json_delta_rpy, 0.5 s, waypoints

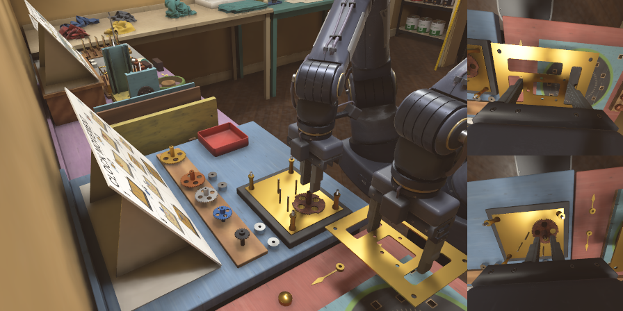R 429 -10 86, 0 -1 -100, -1 100 -1, 20. L 431 209 105, 0 0 -100, -1 100 0, 88. Base. Camera 835 442 553, -38 -74 -55, -87 48 -5

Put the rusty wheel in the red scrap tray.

{"right": {"position": {"x": -0.8, "y": -0.3, "z": -27.9}, "rotation": {"roll": 0.4, "pitch": 0.1, "yaw": 0.4}}, "left": {"position": {"x": -0.2, "y": -0.2, "z": 1.2}, "rotation": {"roll": 0.1, "pitch": 0.0, "yaw": 0.0}, "grip": 0.71}}
